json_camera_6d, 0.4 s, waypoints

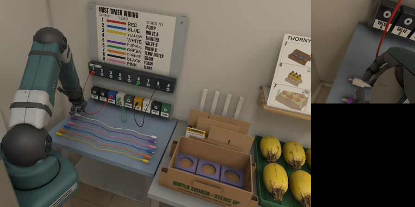R -446 57 1277, -49 73 47, 47 -22 85, 9, tips 17 30 106, 18 64 108, 7 44 74. Camera 779, 9 -85 -52
{"arm": {"position": [-0.446, 0.057, 1.277], "rotation": [-0.731, -0.640, 0.237, 0.472, -0.223, 0.853], "gripper": 0.009, "thumb": [0.017, 0.030, 0.106], "index": [0.018, 0.064, 0.108], "middle": [0.007, 0.044, 0.074]}}

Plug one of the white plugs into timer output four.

{"arm": {"position": [-0.444, 0.057, 1.281], "rotation": [-0.730, -0.643, 0.231, 0.472, -0.229, 0.852], "gripper": 0.009, "thumb": [0.018, 0.029, 0.106], "index": [0.017, 0.063, 0.108], "middle": [0.007, 0.044, 0.074]}}
